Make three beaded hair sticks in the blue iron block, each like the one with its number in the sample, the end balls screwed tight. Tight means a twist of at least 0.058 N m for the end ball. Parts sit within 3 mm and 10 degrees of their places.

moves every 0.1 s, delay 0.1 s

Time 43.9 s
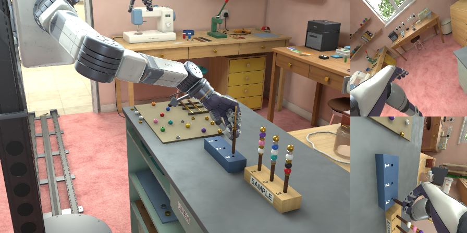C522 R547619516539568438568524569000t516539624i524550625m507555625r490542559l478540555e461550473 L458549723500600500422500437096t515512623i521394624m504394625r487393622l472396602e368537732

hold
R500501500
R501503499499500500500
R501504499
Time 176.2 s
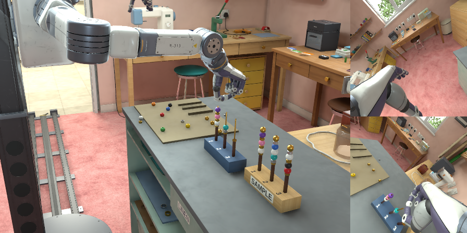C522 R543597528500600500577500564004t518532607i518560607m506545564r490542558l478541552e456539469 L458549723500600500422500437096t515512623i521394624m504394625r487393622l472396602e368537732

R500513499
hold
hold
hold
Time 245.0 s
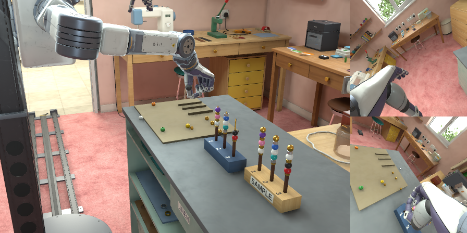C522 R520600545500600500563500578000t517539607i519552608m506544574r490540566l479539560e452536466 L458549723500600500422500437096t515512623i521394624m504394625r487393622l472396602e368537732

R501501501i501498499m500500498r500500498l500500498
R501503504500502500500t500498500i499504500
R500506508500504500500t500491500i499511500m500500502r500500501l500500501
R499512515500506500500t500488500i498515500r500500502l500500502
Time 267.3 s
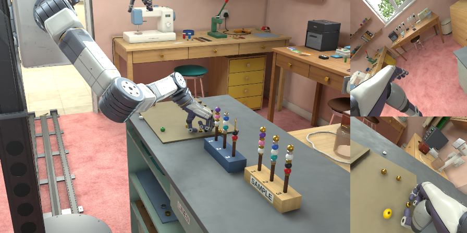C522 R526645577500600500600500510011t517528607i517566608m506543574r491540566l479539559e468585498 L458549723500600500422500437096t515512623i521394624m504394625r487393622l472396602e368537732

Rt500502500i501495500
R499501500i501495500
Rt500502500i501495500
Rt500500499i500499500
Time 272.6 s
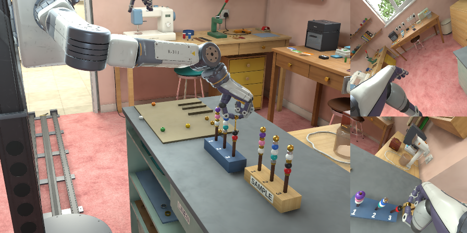C522 R549606514500600500600500509002t518534606i518557608m506545565r490542557l478541552e455542468 L458549723500600500422500437096t515512623i521394624m504394625r487393622l472396602e368537732

R500505500
R500506500
R500506500
R500507500
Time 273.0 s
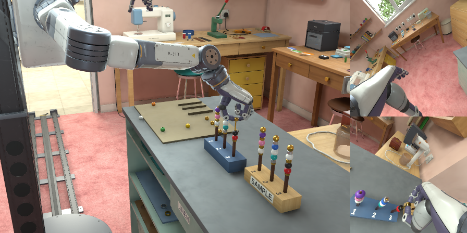C522 R549608514500600500600500509002t518534606i518557608m506545565r490542557l478541552e456543468 L458549723500600500422500437096t515512623i521394624m504394625r487393622l472396602e368537732

R500506501
R499506501
R500506500
R500507500
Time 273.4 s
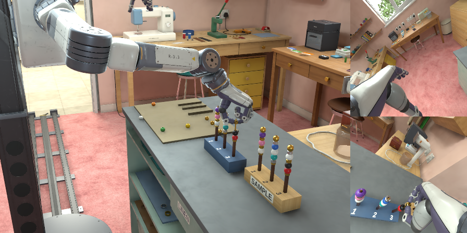C522 R549610514500600500600500509002t518534606i518557608m506545565r490542557l478541552e456544469 L458549723500600500422500437096t515512623i521394624m504394625r487393622l472396602e368537732

R500506500
R500506500
R500506499
R500506500
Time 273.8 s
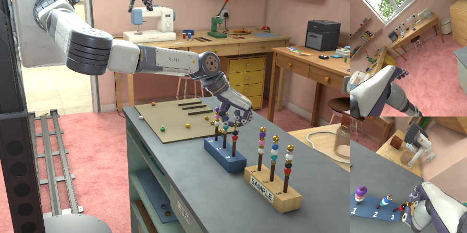C522 R549612514500600500600500509002t518534606i518557608m506545565r490542558l478541552e456545469 L458549723500600500422500437096t515512623i521394624m504394625r487393622l472396602e368537732

R500505500
R500505500
R500504500t500501500i501498499
Rt499500500i500499500
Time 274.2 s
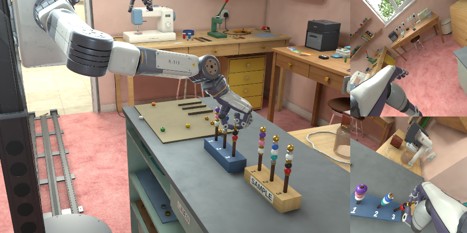C522 R549614514500600500600500509002t518534606i518557608m506545565r490542557l478541552e456546469 L458549723500600500422500437096t515512623i521394624m504394625r487393622l472396602e368537732

Rt500498500i500502500
Rt500495501i499504500
Rt500492501i499509499m500499502r500500502l500500502
Rt500494501m500499505r500500503l500499504
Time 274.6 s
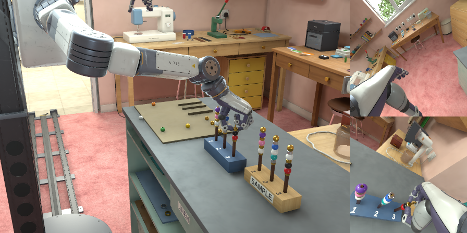C522 R549615514500600500600500509005t517532607i518559608m506545565r490542558l478541552e456546469 L458549723500600500422500437096t515512623i521394624m504394625r487393622l472396602e368537732

Rt500498499m500500506r500500504
Rt500501499i500501500m500500506r499500503l501498503
Rm500500504r500497504l501499503
Rm500500503r500498504l501499503
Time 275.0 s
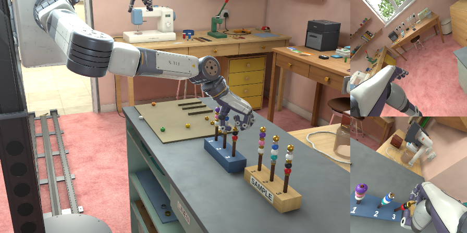C522 R549615514500600500600500509014t517527607i517567607m506544571r490542562l478540556e456546469 L458549723500600500422500437096t515512623i521394624m504394625r487393622l472396602e368537732

Rl500500502
Rr500500502
hold
R500499500
R500494500
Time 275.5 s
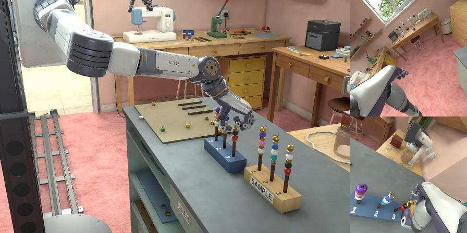C522 R549615514500600500600500509013t517527606i517567607m506544574r490540566l479539559e456546469 L458549723500600500422500437096t515512623i521394624m504394625r487393622l472396602e368537732

R500485500
R500469500
R499457501t500498500i500501500
R492457509500495500500
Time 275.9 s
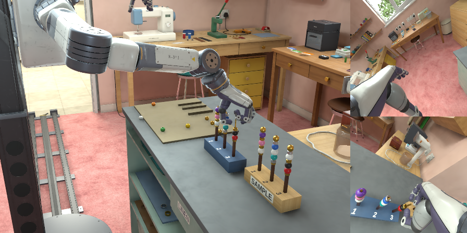C522 R549608514500600500600500509013t517527606i517567607m506544574r490540566l479539559e456544469 L458549723500600500422500437096t515512623i521394624m504394625r487393622l472396602e368537732

R484467520500490500500t500499500
R475482530500484501500
R471492537500480501500
R468499540500478500500
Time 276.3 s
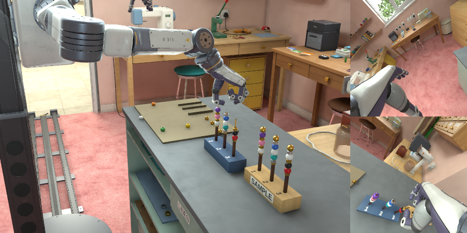C522 R543596521500600500597500523014t517526606i517568607m506544574r490540566l479539559e453537467 L458549723500600500422500437096t515512623i521394624m504394625r487393622l472396602e368537732

R467502541500477500500
R466505541501478500500
R467507541501478501500
R467512541500478501500
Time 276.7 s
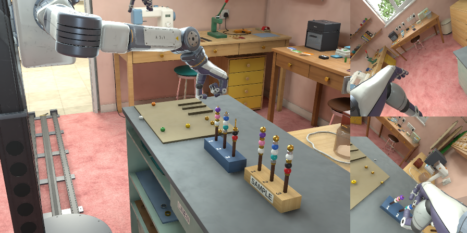C522 R530597537500600500587500550014t517526606i517568607m506544574r490540566l479539559e452535466 L458549723500600500422500437096t515512623i521394624m504394625r487393622l472396602e368537732

R468516542500478500500
R467519542500478500500
R467520541501478500500
R467520541501478501500
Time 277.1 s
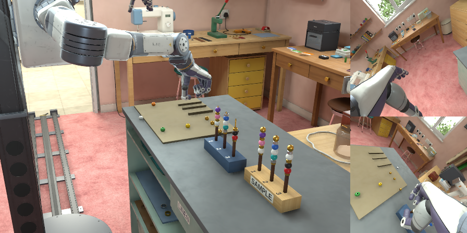C522 R519602550500600499571500570014t517526606i517568607m506544574r490540566l479539559e454540467 L458549723500600500422500437096t515512623i521394624m504394625r487393622l472396602e368537732

R468520541500478500500e514525510
R468520541500478500500e515529513
R468519542500477500500e516531515
R467519541500478501500
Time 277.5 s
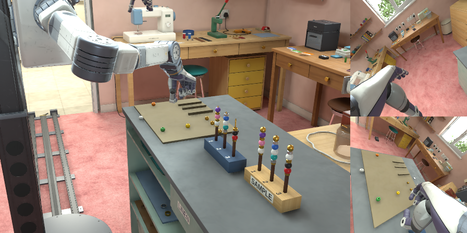C522 R505611567501600500545500589014t517526606i517568607m506544574r490540566l479539559e459549471 L458549723500600500422500437096t515512623i521394624m504394625r487393622l472396602e368537732

R467519541500478500500
R467519541500478500500
R467520541501478500500
R468520541500478500500
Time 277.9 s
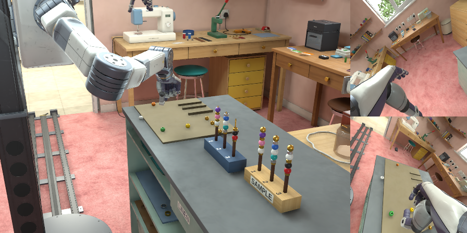C522 R493617580500600500521500598014t517526606i517568607m506544574r490540566l479539559e464563479 L458549723500600500422500437096t515512623i521394624m504394625r487393622l472396602e368537732

R467520541500478500500
R467519541500478500500
R468519540500479500500
R469519539500479500500
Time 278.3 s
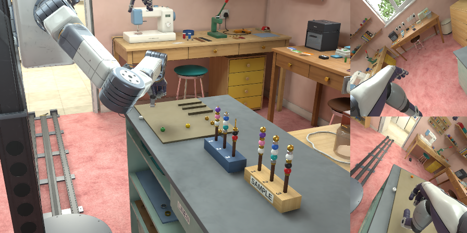C522 R479626597500600500489500599014t517526606i517568607m506544574r490540566l479539559e470576491 L458549723500600500422500437096t515512623i521394624m504394625r487393622l472396602e368537732

R472520535500481500500
R480523526501486500500
R487527517501491500500
R493526509
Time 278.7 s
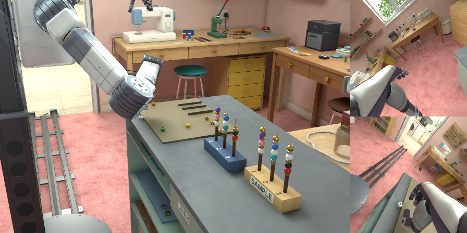C522 R469634609500600500467500594014t517526606i517568607m506544574r490540566l479539559e473585505 L458549723500600500422500437096t515512623i521394624m504394625r487393622l472396602e368537732

R497521504500498500500
R499512501
hold
hold
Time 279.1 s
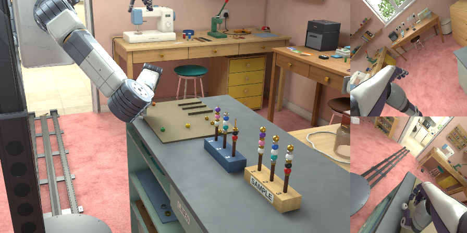C522 R468641611500600500464500593014t517526606i517568607m506544574r490540566l479539559e472589508 L458549723500600500422500437096t515512623i521394624m504394625r487393622l472396602e368537732

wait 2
R500504499
R500508499
R499512499
R500512500
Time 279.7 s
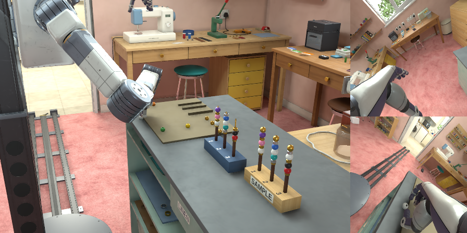C522 R468642611500600500464500593014t517526606i517568607m506544574r490540566l479539559e471589508 L458549723500600500422500437096t515512623i521394624m504394625r487393622l472396602e368537732

R500511500
R500510500
hold
hold
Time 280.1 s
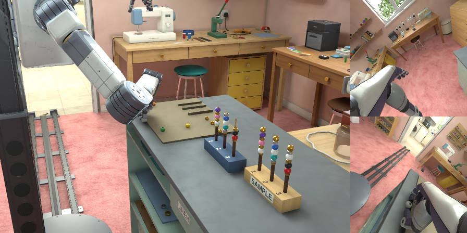C522 R468646611500600500464500593014t517526606i517568607m506544574r490540566l479539559e470591508 L458549723500600500422500437096t515512623i521394624m504394625r487393622l472396602e368537732

R500501500
Rt500505500i500496501
hold
Ri500496501
R500501500t500502500i500495500
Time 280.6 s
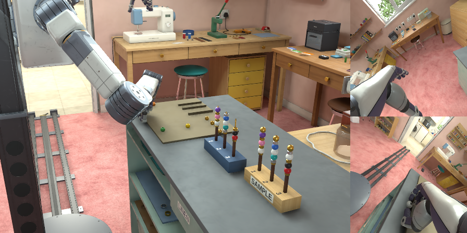C522 R468647611500600500464500593010t517529606i518565607m506544574r490540566l479539559e470591508 L458549723500600500422500437096t515512623i521394624m504394625r487393622l472396602e368537732

hold
Rt500502500i500495500
Rt500499500i500499500
Rt500502499i500498499m500500498r500500498l500500498
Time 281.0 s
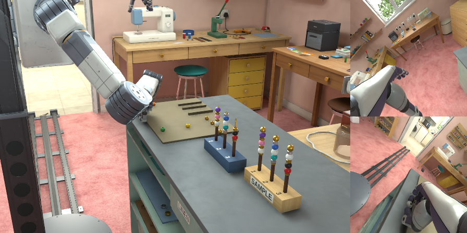C522 R468647611500600500464500593006t517531606i518561608m506544574r490540566l479539559e470591508 L458549723500600500422500437096t515512623i521394624m504394625r487393622l472396602e368537732

Rm500500497r500500497l501500497
Rt501504498i501496499m500500497
Rm500500497r500500497l501501498
Rm500500497r500500497l500500498
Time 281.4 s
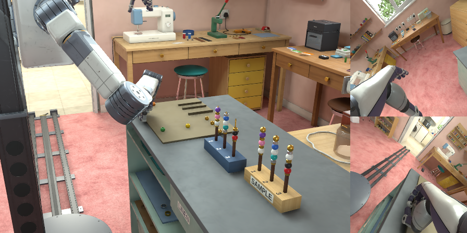C522 R468647611500600500464500593005t517532606i518561607m506544572r490540564l479539557e470591508 L458549723500600500422500437096t515512623i521394624m504394625r487393622l472396602e368537732

Rt500503499m500500497l500500498
R500500500i500496499m500500497r500500497l500500498
R500496500
R500490500m500500497r500501498l500501498
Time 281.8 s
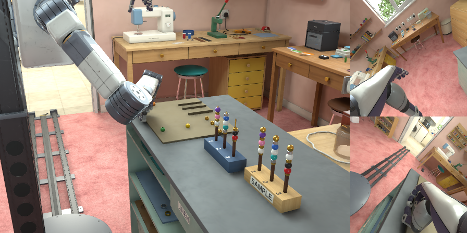C522 R468647611500600500464500593005t518532606i518560607m507544568r490540561l479540555e470591508 L458549723500600500422500437096t515512623i521394624m504394625r487393622l472396602e368537732

R501479499
R503470496500502500500
R511466487500507500500m500501499r499501499l500501499
R520469475500513500500
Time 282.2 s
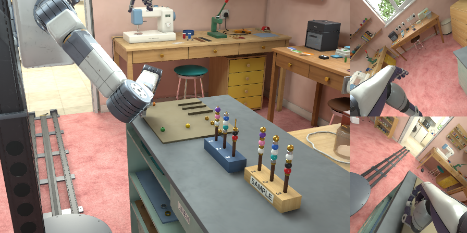C522 R468640610500600500465500594005t518532606i518560608m507544565r490541558l478541553e472589507 L458549723500600500422500437096t515512623i521394624m504394625r487393622l472396602e368537732

R528473465500519501500
R531476460500521501500
R532477459500522500500
R532477459500522500500
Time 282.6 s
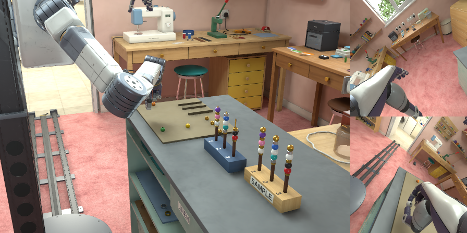C522 R478629599500600500485500599005t518532606i518560608m507545564r490541558l478542552e470580495 L458549723500600500422500437096t515512623i521394624m504394625r487393622l472396602e368537732

R532478460500522500500
R533478459500522500500
R533478459500522500500
R533478458499522500500
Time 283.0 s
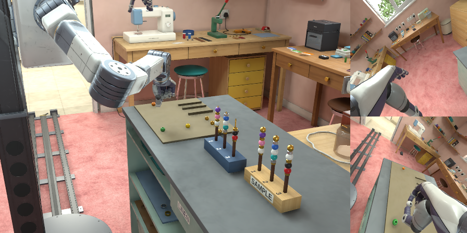C522 R490620584500600501514499599005t518532606i518560608m507545564r490541558l478542552e465567481 L458549723500600500422500437096t515512623i521394624m504394625r487393622l472396602e368537732

R533477459499522500500
R533477459500522500500
R532477459500522500500
R533477458500522500500
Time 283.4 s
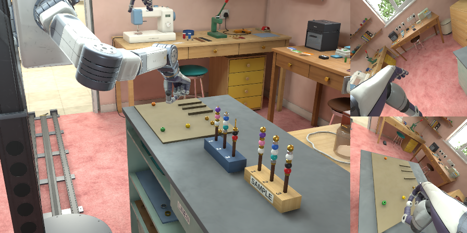C522 R503612569500600500542500591005t518532606i518560608m507545564r490541558l478542552e459553472 L458549723500600500422500437096t515512623i521394624m504394625r487393622l472396602e368537732

R533478459500522500500
R533478459500522500500
R533477458500522500500
R533478459500522500500
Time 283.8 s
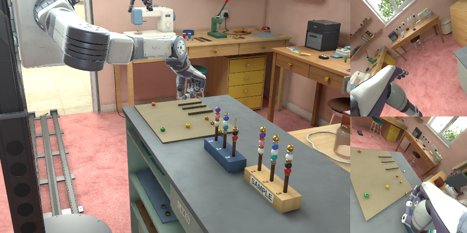C522 R516603553500600500566500575005t518532606i518560608m507545564r490541558l478542552e454541468 L458549723500600500422500437096t515512623i521394624m504394625r487393622l472396602e368537732

R532481459500522500500
R533485459499522500500
R533490458499522500500
R533495459500522500500
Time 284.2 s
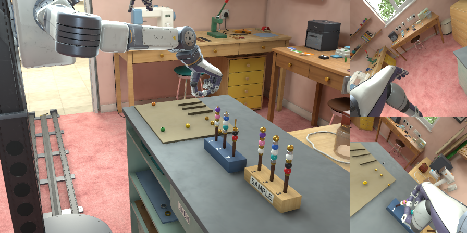C522 R528596538500600500585500553005t518532606i518560608m507545564r490541558l478542552e451534466 L458549723500600500422500437096t515512623i521394624m504394625r487393622l472396602e368537732

R533498459500522500500
R532500461500521500500
R529501464499519500500
R524503470499517499500
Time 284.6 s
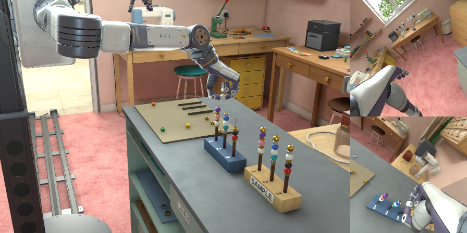C522 R541594523499600501596500526005t518532606i518560608m507545564r490541558l478542552e452536466 L458549723500600500422500437096t515512623i521394624m504394625r487393622l472396602e368537732

R516509479499512499500
R510516487499507500500t499502499i501495498r500501500
R504519495500503500500
R502517498
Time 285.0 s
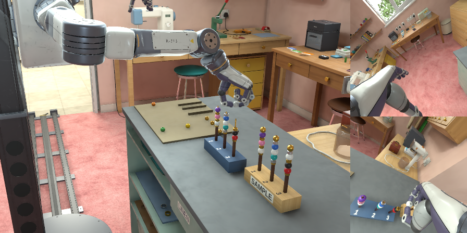C522 R549597514500600500600500510005t518532606i518560608m507545564r490541558l478542552e454540467 L458549723500600500422500437096t515512623i521394624m504394625r487393622l472396602e368537732

R500511500
hold
hold
hold
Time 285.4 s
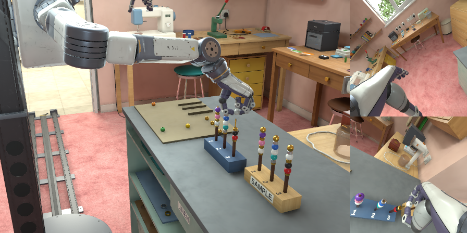C522 R549602513500600500600500508005t518532607i518560608m507545564r490542558l478542552e455541468 L458549723500600500422500437096t515512623i521394624m504394625r487393622l472396602e368537732

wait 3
R500501500
R500502501
R499504501
R499505501
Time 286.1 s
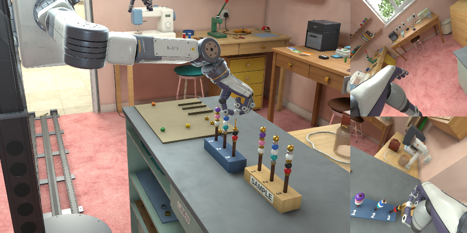C522 R549602513500600500600500508005t518532607i518560608m507545564r490542558l478542552e455541468 L458549723500600500422500437096t515512623i521394624m504394625r487393622l472396602e368537732

R499506501
R500506501
R500505500
R500504500
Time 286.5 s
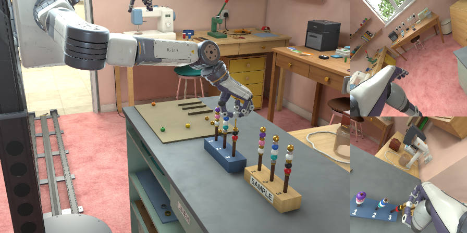C522 R549605514500600500600500509005t518532607i518560608m507545564r490542558l478542552e455542468 L458549723500600500422500437096t515512623i521394624m504394625r487393622l472396602e368537732

R500503500
R500503500
R500503500
R500504500
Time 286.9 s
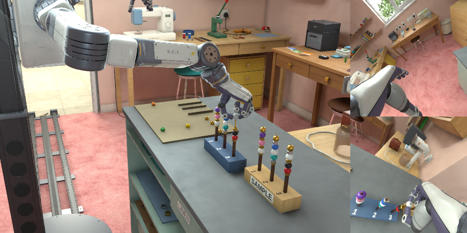C522 R549606514500600500600500509005t518532607i518560608m507545564r490542558l478542552e455542468 L458549723500600500422500437096t515512623i521394624m504394625r487393622l472396602e368537732

R500505500
R500506500
R500507500
R500507500
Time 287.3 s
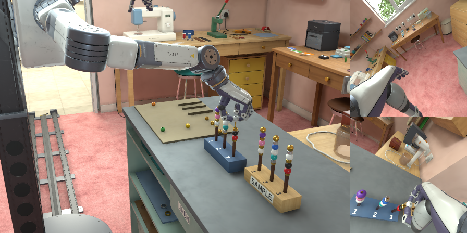C522 R549607514500600500600500508005t518532607i518560608m507545564r490542558l478542552e455543468 L458549723500600500422500437096t515512623i521394624m504394625r487393622l472396602e368537732

R500506500
R500506500
R500506500
R499506500
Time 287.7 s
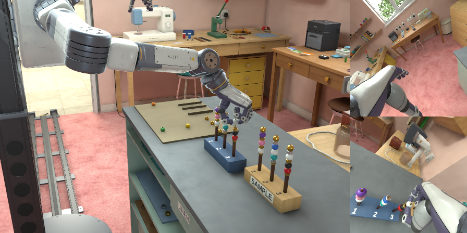C522 R549610514500600500600500509005t518532607i518560608m507545564r490542558l478542552e455544468 L458549723500600500422500437096t515512623i521394624m504394625r487393622l472396602e368537732

R499506501
R500505501
R500504501t500501499i501498499
Rt500500499i500499500
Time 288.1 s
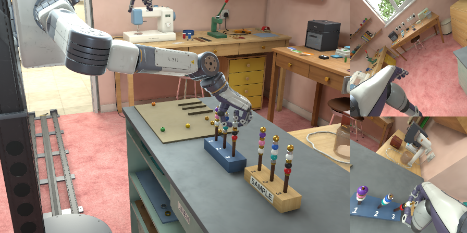C522 R549612514500600500600500509005t518532607i518560608m507545564r490542558l478542552e456545469 L458549723500600500422500437096t515512623i521394624m504394625r487393622l472396602e368537732

Rt500498500i500502500
Rt500495500i499504500
Rt499493500i499508499m500499503r500500502l500500501
Rm500499505r500500503l501498503
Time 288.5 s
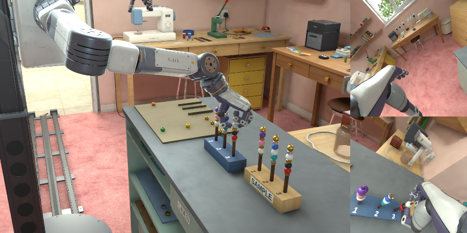C522 R549613514500600500600500508010t518529606i518563608m507545564r490542558l478542552e456545469 L458549723500600500422500437096t515512623i521394624m504394625r487393622l472396602e368537732

Rt499498500i499504500m500500506r500499504l500499503
Rm500500506r500500504l501498505
Rt500501500m500500505r500500502
Rr500500502l501499504
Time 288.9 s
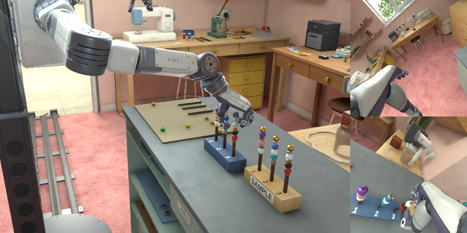C522 R549613514500600500600500509016t517525606i517569608m507544571r490541562l478540556e456545469 L458549723500600500422500437096t515512623i521394624m504394625r487393622l472396602e368537732

Rr500500502l500500502
hold
Rr500499501
R500499500r500499501
R500494500m500500501
R500486500r500499501
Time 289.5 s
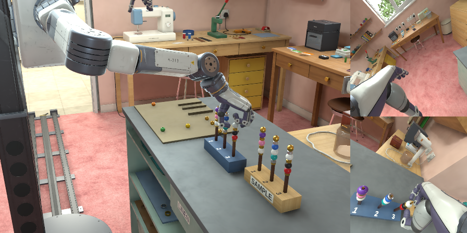C522 R549613514500600500600500508015t517526606i517569608m507544574r490541565l478539559e456545469 L458549723500600500422500437096t515512623i521394624m504394625r487393622l472396602e368537732

R500471500
R500461503i500499500
R501462517500503500500t500503499i500497499m500500499r500500499l500500499
R502473535500507500500t500501500i500499500m499500500r500501500l501500500e517517511
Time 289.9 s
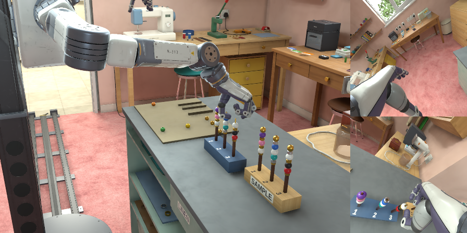C522 R549606514500600500600500508015t517526606i517569608m507544574r490540566l478539559e455542468 L458549723500600500422500437096t515512623i521394624m504394625r487393622l472396602e368537732

R504488551500510501500t500502499i500498499m500500499r500500499e528532520
R506497559500512500500t500499500i500500501m500500501r500500501
R505505561499512500500t500501500i500498500m500500499r500500499
R504510562499513500500t500500501i500500501m500500501r500500501
